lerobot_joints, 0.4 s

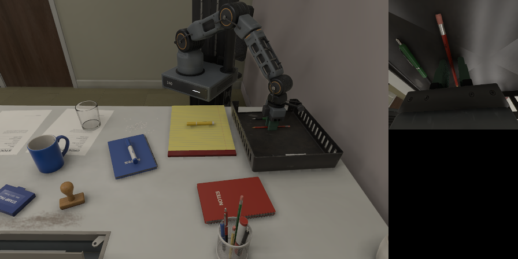R joints -75 54 80 -1 46 -52, 199 522 18, 1 -1 -100, 79 62 0, 22. Torso joints 536. Camera 1138 759 629, -68 -46 -57, -56 83 0
{"j1.pos": -75.3, "j2.pos": 54.4, "j3.pos": 80.1, "j4.pos": -0.6, "j5.pos": 45.7, "j6.pos": -52.5, "grip.pos": 23, "t1.pos": 536.5}

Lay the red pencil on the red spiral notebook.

{"j1.pos": -75.3, "j2.pos": 54.4, "j3.pos": 80.1, "j4.pos": -0.6, "j5.pos": 45.6, "j6.pos": -52.5, "grip.pos": 0, "t1.pos": 536.5}
